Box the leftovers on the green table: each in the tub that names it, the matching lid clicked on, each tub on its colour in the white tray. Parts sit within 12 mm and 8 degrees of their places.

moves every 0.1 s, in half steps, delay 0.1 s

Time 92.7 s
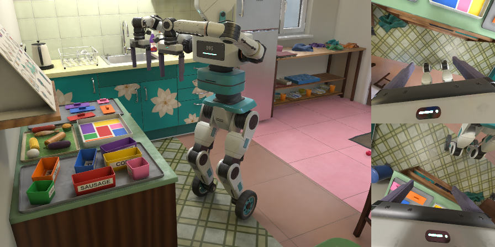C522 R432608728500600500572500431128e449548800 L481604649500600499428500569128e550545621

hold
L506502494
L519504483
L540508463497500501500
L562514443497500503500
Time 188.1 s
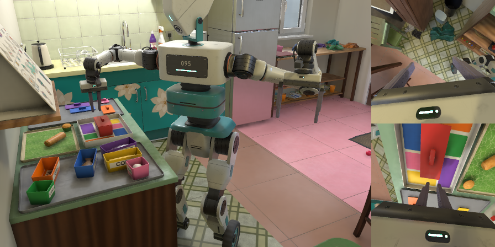C522 R377645649491597522408500461025e401580705 L604616529489596476410500543128e639600595

R427500608
R425502607e546498533
R427502608502500501500e536500523
R427500608e525498514
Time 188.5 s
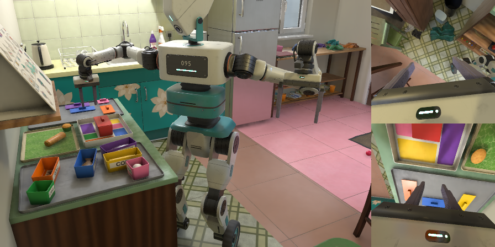C522 R361645673491597522408500462056e414578715 L604616529489596476410500543128e639600595

R428500606e512496507
R427500605e500498500
R425502607503502502500e489500494
R427504605e479502488
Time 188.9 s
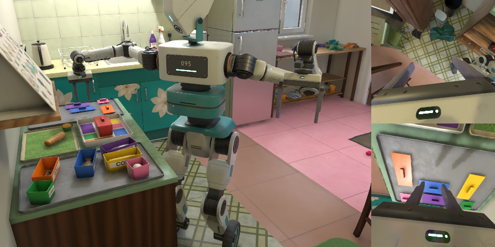C522 R345645697491597523407501462056e418577717 L604616529489596476410500543128e639600595

R429504602e472502484
R430508597e464504477
R442508579e463506476
R460506552
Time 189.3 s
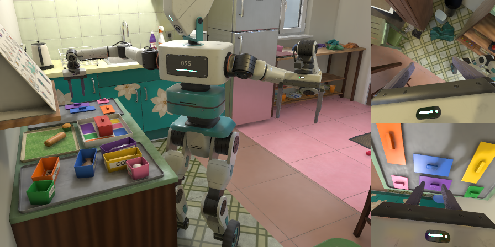C522 R331647719491597523407501463056e412578713 L604616529489596476410500543128e639600596

R475504526
hold
R496500499502500501500
R498500499
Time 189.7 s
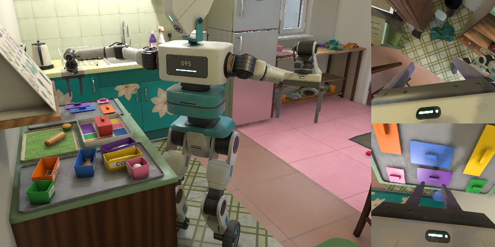C522 R326647725491597524407500463056e408579710 L604616529489596476410500543128e639600595

hold
hold
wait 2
R499514502
R496528505
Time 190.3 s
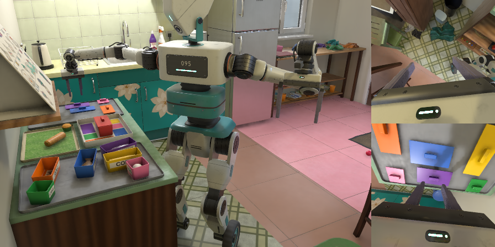C522 R326647725490597524407500463056e408578710 L604616529489596476410500543128e639600595

R494536508
R494538508
R497544508
R498546503
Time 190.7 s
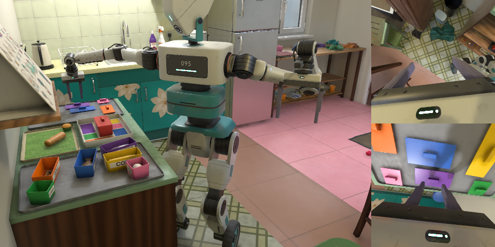C522 R325655726491597524407500463056e406580709 L604616529489597476410500543128e639600595

R499540502e498522496
R499528502e500518497
R500514503e497504498
Re498498499
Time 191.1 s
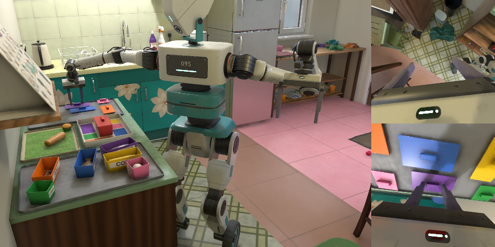C522 R325663727491597524407500463056e405584708 L604616529489597476410500543128e639600595

hold
R501500498500500500460
R500500500500500500460
R500500500500500500460
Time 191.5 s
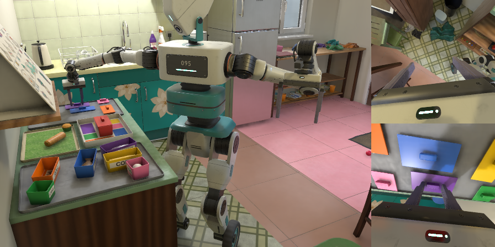C522 R325664727490597524407500463056e405584708 L604616529489597476410500543128e639600596

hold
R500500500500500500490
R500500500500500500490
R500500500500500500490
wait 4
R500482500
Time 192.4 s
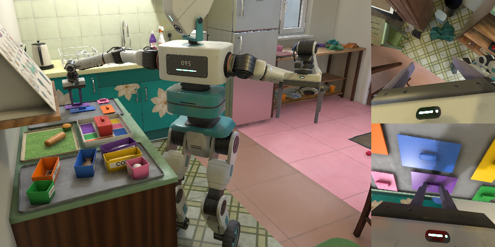C522 R325664727490597524407500463041e405584708 L604616529489597476410500543128e639600596

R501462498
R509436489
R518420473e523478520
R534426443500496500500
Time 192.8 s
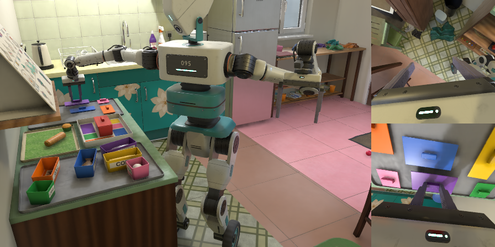C522 R325656726490597524407500463041e407581709 L604616529489597476410500543128e639600596

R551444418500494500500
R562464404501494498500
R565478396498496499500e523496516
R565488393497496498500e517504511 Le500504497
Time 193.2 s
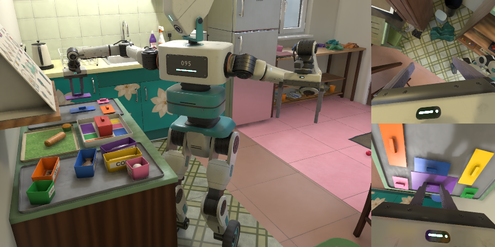C522 R335643710489596525409500459042e415576715 L604616529489596476410500543128e639600595

R566494395497496498500e509500505
R566498395500496497500e497502500
R566498395500496497500e488504493 Le499498502
R563500392498494499500e479504489
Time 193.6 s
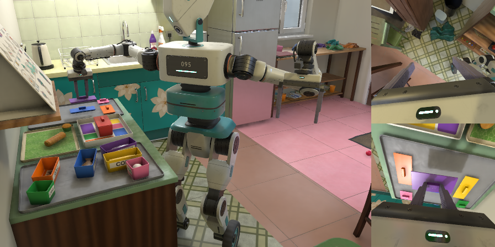C522 R350640687488596524410500457041e417576717 L604616529489597476410500543128e639600595

R566500392498494499500
R566498392498496499500
R566500395498496496500e453488466
R566500395498494496500e444488454
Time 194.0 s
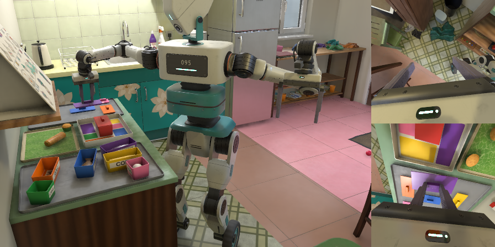C522 R363640664487596524412499453041e411576713 L604616529489596476410500543128e639600596

R568500393498494499500e437500444
R567500393498494499500
R565500393498496499500
R565502396498496499500
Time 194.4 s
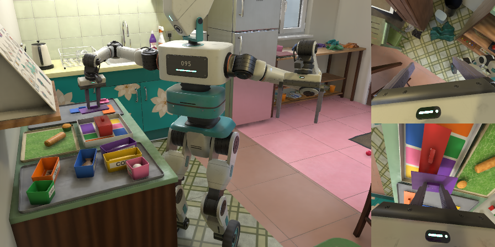C522 R378640641486596523414500449041e398575701 L604616529489597476410500543128e639600595

R567502397498494499500
R569502397498494499500
R568504399500494500500
R570508400e464510363
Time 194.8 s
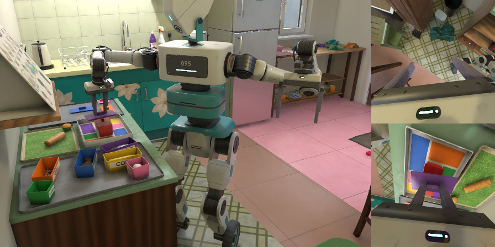C522 R392640619486597522416500446041e383578677 L604616529489597476410500543128e639600595

R570510400498496499500e480504363
R571510398498494499500
R573512402498494499500e506502368
R569512407498494499500e517484377
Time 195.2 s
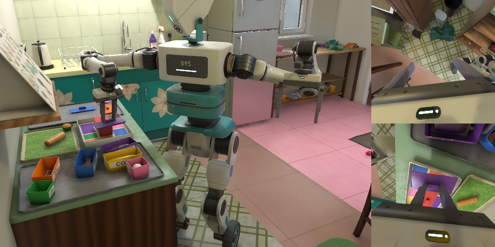C522 R408642597485596522418500443041e378581646 L604616529489597476410500543128e639601595

R561512418498494499500e522484396
R544508440e522484429
R527506465e513484460
R512502484e507486485 Le500500500
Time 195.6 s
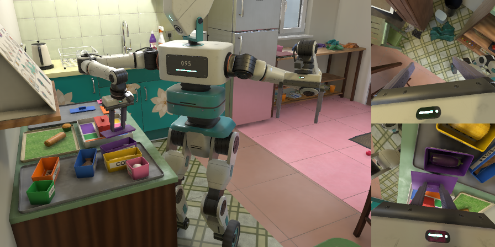C522 R421644580484596522420500440041e383578622 L604616529489597476410500543128e639600595

R504502495
hold
hold
hold
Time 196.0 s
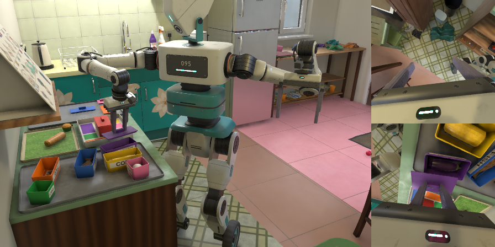C522 R422645577485597521420500440041e384576620 L604616529489597476410500543128e639600595

hold
hold
R501502486
R502504468
R502508448
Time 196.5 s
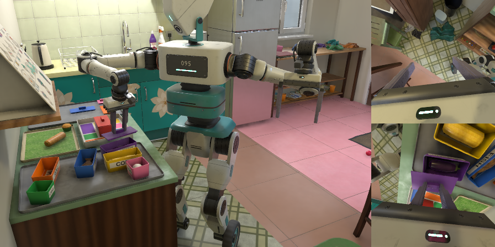C522 R422645575485597521420500440041e384576619 L604616529489596476410500543128e639600595

R503510437
R503512447
R501514466
R501516483
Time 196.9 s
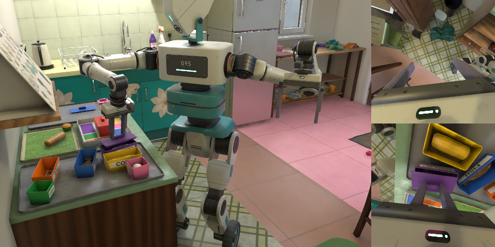C522 R423647564485596522420501440041e388577610 L604616529489597476410500543128e639600595

R501518493
R500520497
R500524500
R500528500
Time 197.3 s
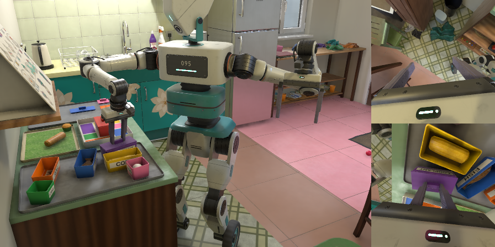C522 R423651562484597521420500440041e389579609 L604616529489596476410500543128e639600595

R499538502
R499538502
hold
hold
R499520502
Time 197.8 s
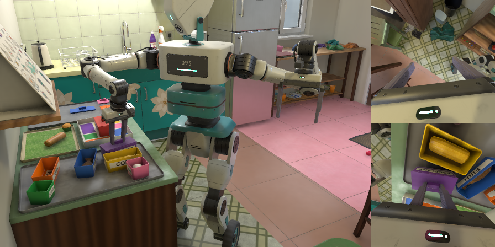C522 R423651562484596521420500440041e390579608 L604616530489596476410500543128e639600595

R499500502
R499468502
R498432506e497460508
R494416524500514500500e491440521
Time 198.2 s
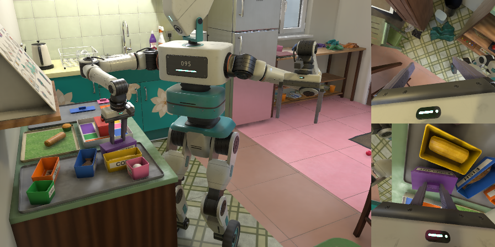C522 R423649562485597521420500440041e389578609 L604616529489597476410500543128e639601595

R483420548500530500500e483432545
R469440580500546500500e470448578
R462462605500558500500e461476609
R456476615503564500500e462498627
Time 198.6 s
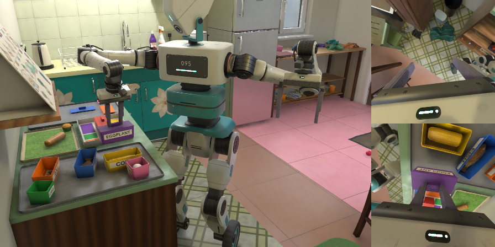C522 R419633572489597523409500458041e385566620 L604616529489597476410500543128e639600595

R451482616503566500500
R449488615503566500500
R446490615503566500500
R443492613502564501500
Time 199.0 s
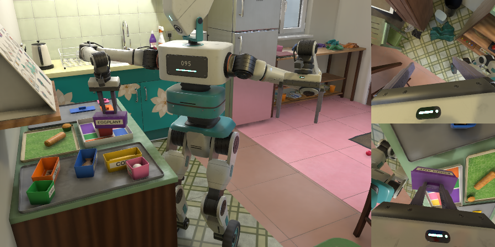C522 R409629597502597525400500506041e379568650 L604616529489597476410500543128e639600595

R442494607502558501500
R446496590502548501500
R451496571502540501500
R454498560502538501500e530516563
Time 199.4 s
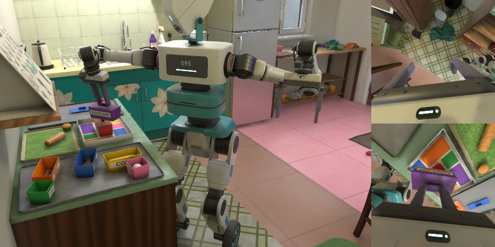C522 R397627620513597522412501547041e384577678 L604616529489596476410500543128e639600595

R436498560502546501500e532504560 Le500496503
R411500563502558501500e530496553
R401502553503560500500e523492536 Le501502498
R401504537502556501500e509486515
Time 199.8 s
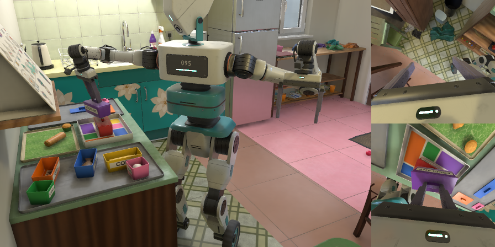C522 R383627633520597517434501575041e391579692 L604616529489596476410500543128e639600595

R422506523500538503500e502488501 Le500502497
R449506514500518503500
R475504506500506503500
R490500500
